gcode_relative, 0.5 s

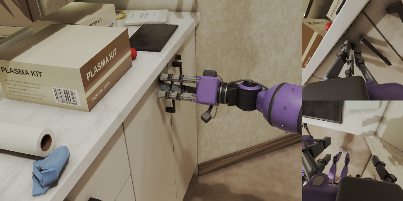R 652 -96 1041, 0 0 -100, 0 -100 0, 128. L 674 237 810, 100 0 0, 0 -81 -59, 7. Camera 346 1060 1322, 36 -77 -53, -93 -37 -9

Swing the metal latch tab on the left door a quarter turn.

T2 G91 G1 X0.1 Y2.9 Z3.7 A20.6 B-0.2 C-0.1 S8.6
